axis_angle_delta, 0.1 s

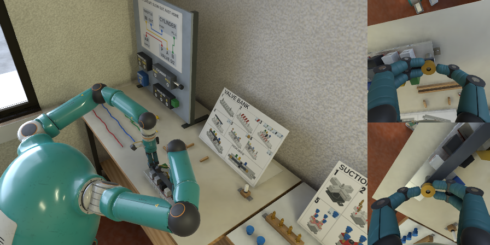R 344 -330 82, 0 0 -100, 86 51 0, 21, tips 0 -23 130, 12 15 131, -12 15 131. L 397 -127 82, 0 1 -100, 47 88 1, 21, tips 0 22 130, 12 -15 131, -12 -17 131. Base. Camera -255 -853 1048, 61 50 -61, 64 -77 1

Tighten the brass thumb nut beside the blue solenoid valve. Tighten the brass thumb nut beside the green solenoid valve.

right position: -0.1 0.0 0.0; rotation: 0.00 0.00 -1.00 20.0; gripper: 1.8; thumb: 0.0 0.3 -0.1; index: 0.0 -0.1 -0.1; middle: 0.0 -0.2 -0.1
left position: 0.0 0.0 0.0; rotation: 0.00 0.00 -1.00 20.1; gripper: 0.5; thumb: 0.0 -0.5 -0.3; index: 0.0 0.3 -0.2; middle: 0.0 0.4 -0.2
base: 0.0 0.0 0.0
